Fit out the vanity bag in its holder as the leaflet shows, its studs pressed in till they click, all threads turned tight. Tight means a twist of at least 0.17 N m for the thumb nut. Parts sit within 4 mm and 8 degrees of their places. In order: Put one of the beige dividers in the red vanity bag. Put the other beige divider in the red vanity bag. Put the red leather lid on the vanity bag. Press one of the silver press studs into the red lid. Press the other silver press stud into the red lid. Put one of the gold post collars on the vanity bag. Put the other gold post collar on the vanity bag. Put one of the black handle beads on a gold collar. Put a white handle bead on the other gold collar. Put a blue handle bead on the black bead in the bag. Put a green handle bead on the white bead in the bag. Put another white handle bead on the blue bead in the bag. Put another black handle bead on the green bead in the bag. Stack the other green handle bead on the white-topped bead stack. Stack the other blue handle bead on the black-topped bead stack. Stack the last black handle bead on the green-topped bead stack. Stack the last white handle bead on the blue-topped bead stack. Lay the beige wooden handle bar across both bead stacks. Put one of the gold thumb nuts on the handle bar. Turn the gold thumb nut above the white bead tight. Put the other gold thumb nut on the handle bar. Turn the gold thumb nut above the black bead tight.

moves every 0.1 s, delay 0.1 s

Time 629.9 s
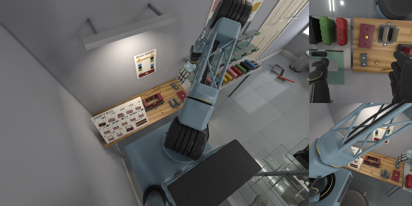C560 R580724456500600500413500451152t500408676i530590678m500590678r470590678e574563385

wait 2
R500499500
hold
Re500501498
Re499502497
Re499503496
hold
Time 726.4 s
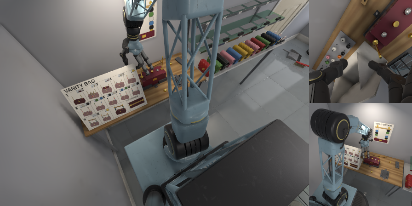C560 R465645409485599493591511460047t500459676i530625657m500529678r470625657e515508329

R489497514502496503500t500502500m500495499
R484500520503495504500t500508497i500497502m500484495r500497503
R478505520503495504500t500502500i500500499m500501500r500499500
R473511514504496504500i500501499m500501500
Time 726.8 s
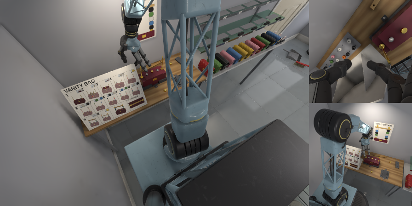C560 R460644414481598494592516465034t500466676i530624658m500523677r470624657e515509333

R467518508505498503500t500502501m500508502r500502498
R465523502505499503500m500504501
R469525497504501502500
R477525493502503500500
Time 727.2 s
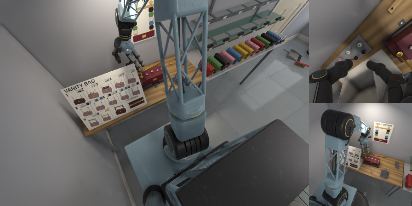C560 R446652418477597499593522470034t500469676i530625657m500526677r470625657e508514341

R483525489499505498500
R488528488495507496500e483511513
R495535488492510494500
R502540488489511492500
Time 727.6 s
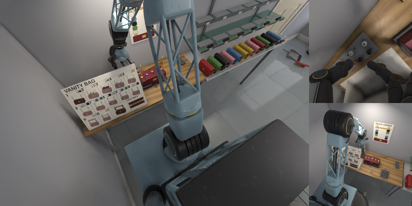C560 R439663414481598497591517462034t500470676i530625657m500527678r470625657e500519346

R504541489490509492500
R505537493492507493500
R505529496495504496500
R503521498498502498500
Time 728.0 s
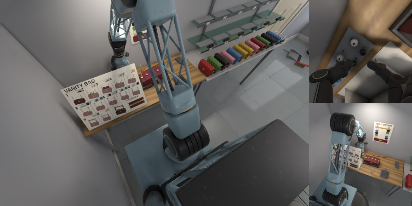C560 R441678410490599487587503450034t500470676i530625657m500527678r470625657e493526353

R501511499
hold
hold
hold
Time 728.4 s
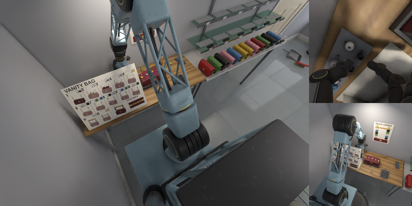C560 R442684409491599485586500449034t500470676i530625657m500527678r470625657e490529356

hold
R500508500
R500516501
R500519501
R500515500e500508510
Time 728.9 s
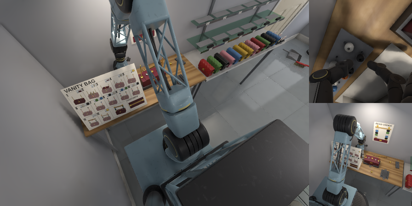C560 R442687410491599485586500449034t500470676i530625657m500527678r470625657e489531358

R500508499e502504506
Re501502502
R500500500
hold
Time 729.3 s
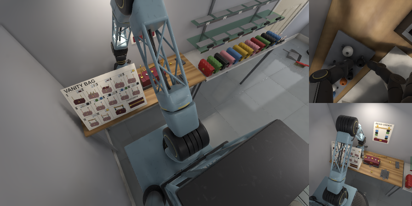C560 R442691410491599485586500449034t500470676i530625657m500527678r470625657e490533360

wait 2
Rt500503500m500497500
Rt500504500m500496500
Rt500504500
Rt500504500m500496500
